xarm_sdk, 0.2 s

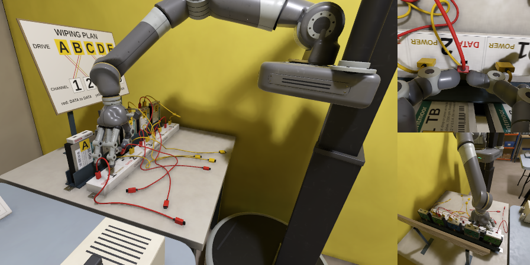R 553 377 82, -12 -4 -99, -33 94 0, 7, tips 0 -17 158, 30 94 176, 0 13 160, -30 95 176. Base. Camera -54 755 454, 52 -76 -39, -80 -59 8
arm.set_servo_cartesian([552.8, 376.8, 81.8, 179.9, -7.2, -160.5])
arm.set_gripper_position(39)
arm.move_thumb(0.0, -17.1, 158.4)
arm.move_index(30.3, 94.1, 175.9)
arm.move_middle(0.0, 13.3, 160.4)
arm.move_ring(-30.3, 94.5, 176.1)
base.move(0.0, 0.0, 0.0)

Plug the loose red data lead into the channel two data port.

arm.set_servo_cartesian([546.1, 375.3, 84.6, 179.4, -7.1, -160.4])
arm.set_gripper_position(0)
arm.move_thumb(0.0, -4.3, 150.9)
arm.move_index(30.3, 94.2, 175.8)
arm.move_middle(0.0, -5.8, 148.3)
arm.move_ring(-30.3, 94.9, 175.9)
base.move(-0.1, 0.0, 0.0)
